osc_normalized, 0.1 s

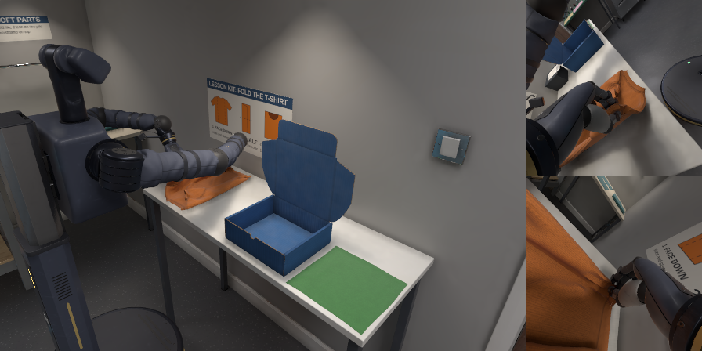R 682 108 858, 25 20 -95, 0 98 21, 0, tips 17 47 121, 22 61 126, 4 55 124, -13 52 121, -28 53 110. L 413 99 893, 0 4 -100, 5 100 4, 0, tips 18 -45 121, 23 -61 126, 5 -59 125, -12 -53 122, -27 -55 109. Base. Camera -269 -1077 1549, 64 63 -44, 70 -71 1

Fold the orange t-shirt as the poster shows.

[-0.001, -0.010, -0.007, 0.034, 0.016, 0.003, 1.00, 0.000, 0.000, 0.000, 0.000, 0.000, 0.000, 0.000, 0.000, 0.000, 0.000, 0.000, 0.000, 0.000, 0.000, 0.000, 0.001, -0.038, 0.000, 0.008, -0.004, -0.001, 1.00, 0.000, 0.000, 0.000, 0.000, 0.000, 0.000, 0.000, 0.000, 0.000, 0.000, 0.000, 0.000, 0.000, 0.000, 0.000, 0.000, 0.000, 0.000]
